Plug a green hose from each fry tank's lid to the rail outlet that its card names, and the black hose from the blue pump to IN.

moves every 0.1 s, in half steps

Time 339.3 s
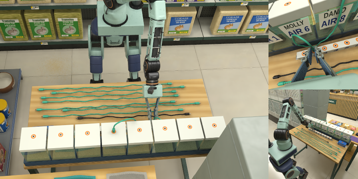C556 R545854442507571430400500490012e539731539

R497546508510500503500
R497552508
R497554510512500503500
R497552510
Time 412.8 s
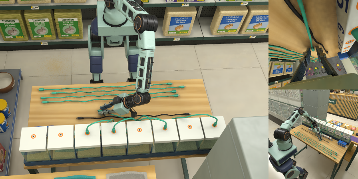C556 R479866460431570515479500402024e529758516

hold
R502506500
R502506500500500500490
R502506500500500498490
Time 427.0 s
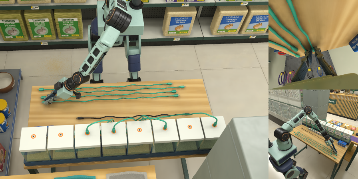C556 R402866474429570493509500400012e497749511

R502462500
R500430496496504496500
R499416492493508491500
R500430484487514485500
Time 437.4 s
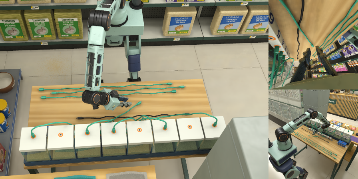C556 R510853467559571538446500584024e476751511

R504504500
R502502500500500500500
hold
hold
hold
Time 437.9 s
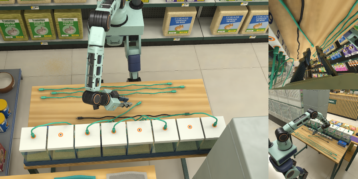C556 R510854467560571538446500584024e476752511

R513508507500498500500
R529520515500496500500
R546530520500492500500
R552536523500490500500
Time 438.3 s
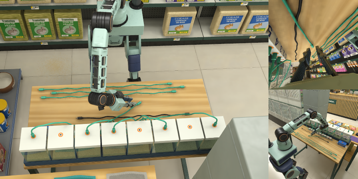C556 R516857470559571540444500583024e479753510

R550538523500490500500
R540538520500492500500
R523534512
R506526505
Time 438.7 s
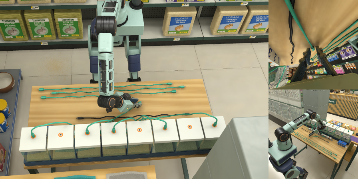C556 R525865474556570543439500579024e483756508

R500514500
hold
R498506498500500500490
R498506498500500500490
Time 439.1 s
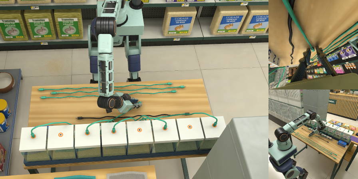C556 R525867474557570544439500579020e483758507

R500506498498500502490
R500504500498500502485
hold
hold
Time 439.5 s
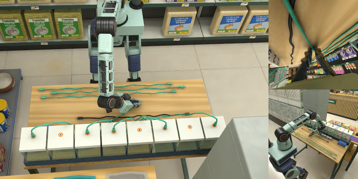C556 R525867474556570543439500579013e483757508

hold
hold
hold
hold
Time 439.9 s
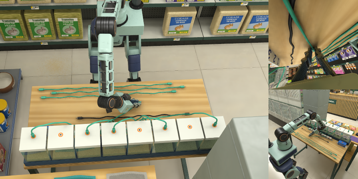C556 R525867474556570543439500579012e483757508

R500484498
R498462498
R496432496496496502500
R491416493489492505500
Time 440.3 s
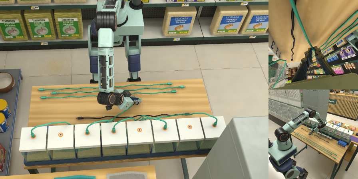C556 R524857473555572542438502578012e483751510

R485420487481486508500
R481436484475480512500
R480444480473478511500
R478444480473478511500
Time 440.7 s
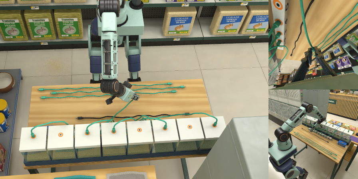C556 R520844470544582535428509569012e487736517

R478444482473478511500
R480444482473478513500
R480444480473480513500
R478446480473480511500
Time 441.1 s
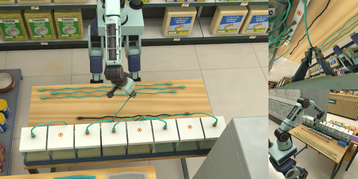C556 R515830465530593521416515552012e490725526

R476448480473478511500
R470450477473478513500
R460452472473480513500
R453458469473480511500
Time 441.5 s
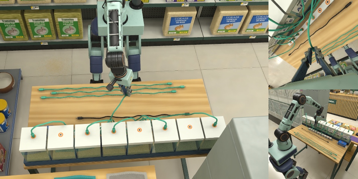C556 R508819460519598506408516535012e491716535

R441464464473480511500
R429470461473480513500
R418476456471480513500
R412482453473480511500
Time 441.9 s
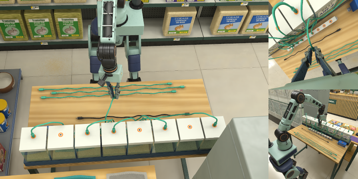C556 R492813451510599487402512517012e488712541

R404486453473480511500
R402490451475482512500
R406490453475484510500
R408492453475482510500
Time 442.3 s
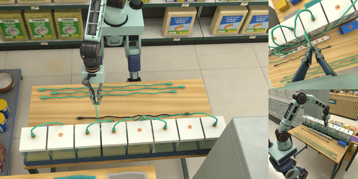C556 R471811441506595470400507501012e480712542

R416498454473482511500
R439508460471486509500
R496530478469492505500
R550550499470496501500
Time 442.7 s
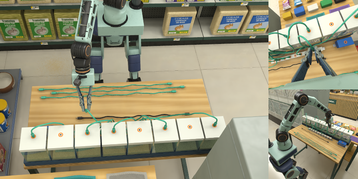C556 R464815434505587452400501491012e474712544

R579564510472500499500
R577570511474500498500
R562582508478500498500
R544590506480500498500
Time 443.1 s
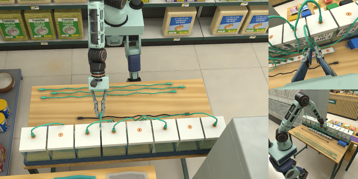C556 R477829436505578438400499491012e472713542

R530580503484500496500
R518562502488500497500
R510542501492500497500
R506522501496500500500
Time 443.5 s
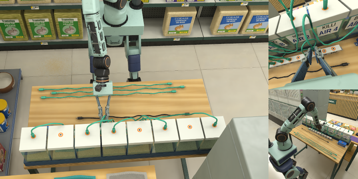C556 R482844437507571430400500491012e463722535

R502510500498500500500
R502506500
hold
hold
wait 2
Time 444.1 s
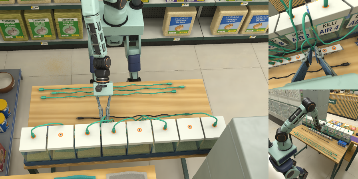C556 R483845437507571430400500491012e463724534

hold
R498516498
R498532498
R498540498
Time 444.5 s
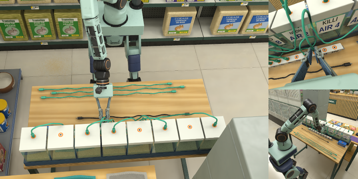C556 R482848436507571430400500491012e462726532

R498536498
R500526500
R500518502
R500518502502500500500
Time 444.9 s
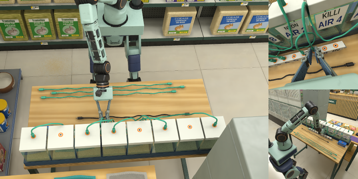C556 R482854436507571430400500491012e460730529

R500526504506500501500
R499536506508500501500
R499548508510500501500
R499554508512500499500
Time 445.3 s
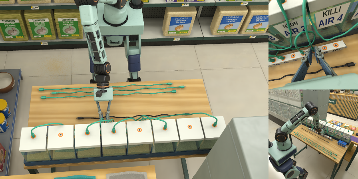C556 R482856436506570429400499491012e460732527

R499556510514500499500
R499550510
R499548510
R499532508512500499500
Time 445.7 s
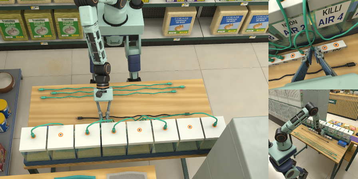C556 R482857436506570429400499490012e460733527

R500514504508500499500
R500504502504500498500
R500496500500500500500
R500494500
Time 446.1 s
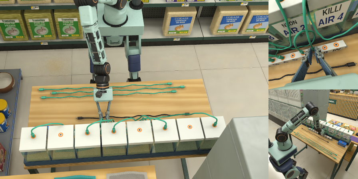C556 R482857436507571430400500490012e460732528

hold
hold
R500494500500500500512
hold
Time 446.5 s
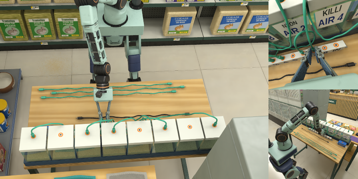C556 R482856436506571430400499490018e460732528

hold
hold
R499496510
R497486528
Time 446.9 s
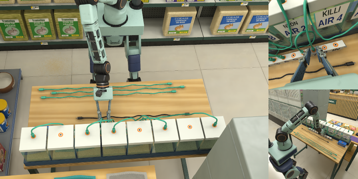C556 R482855438506571430400500490024e460731528

R495470552502498502500
R493456574504496504500
R490448587505494507500
R489446593505494507500
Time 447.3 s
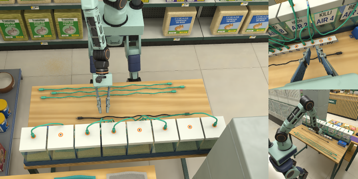C556 R480845454506573432401496487024e461719540

R484450589509490511500
R473462576515484515500
R463476553518480522500
R459490530522478524500
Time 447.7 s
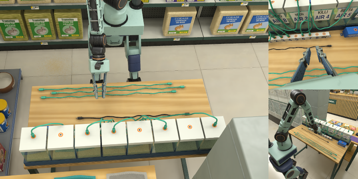C556 R474838469504580440404485475024e466707555

R460500514522478524500
R457504508522476524500
R457504508520478524500
R457502508520478526500
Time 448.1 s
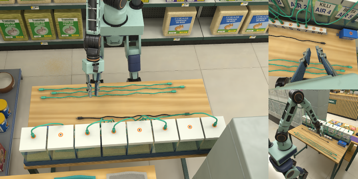C556 R466838471499588452412476458024e471706555

R459502510520478526500
R459502510520478526500
R457504510520478526500
R459504508520478524500
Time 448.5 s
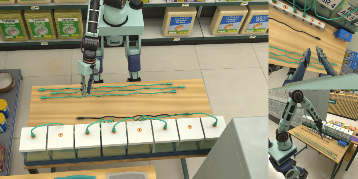C556 R456839473487593466429468438024e477706552

R459502508520478524500
R457502510520478526500
R457504510520478526500
R457504508520478524500
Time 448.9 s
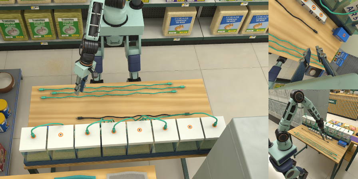C556 R447839475475594477447467422024e480708548

R457504508520480524500
R457508508520478526500
R457512510520478526500
R457514510520478526500
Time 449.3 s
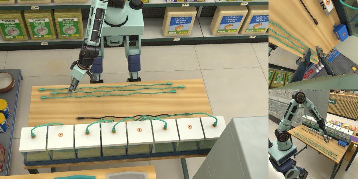C556 R437841477461591486466472410024e483711543

R455518510520478526500
R455522510518478524500
R453524510518478524500
R451528511520478526500
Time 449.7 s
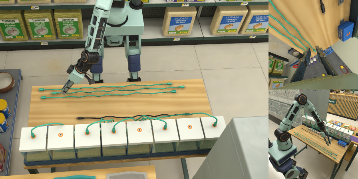C556 R427846479446584491487481403024e487717535

R453530510520478526500
R453532510520478524500
R455528510518480522500
R461524508514482519500
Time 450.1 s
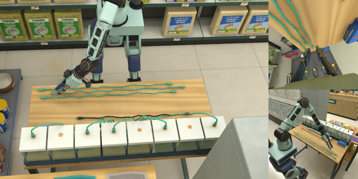C556 R417852481434575493504495400024e493726525

R473518506511486515500
R483512506507492509500
R492506503504496504500
hold
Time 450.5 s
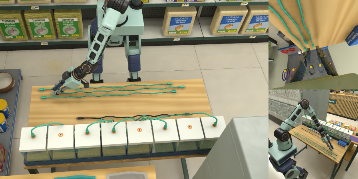C556 R414854482430571493510500401024e497731521

R500502500500500502500
hold
hold
hold
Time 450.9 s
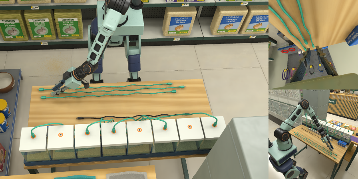C556 R414855482429570493510500401024e497732521

R486508499
R470516497500502500500
R452526497
R446532497500502500500
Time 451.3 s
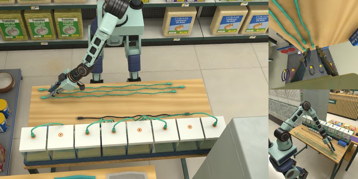C556 R408858481429570493509500400024e494735518

R450536497
R462536496500502500500
R480530498
R494522497
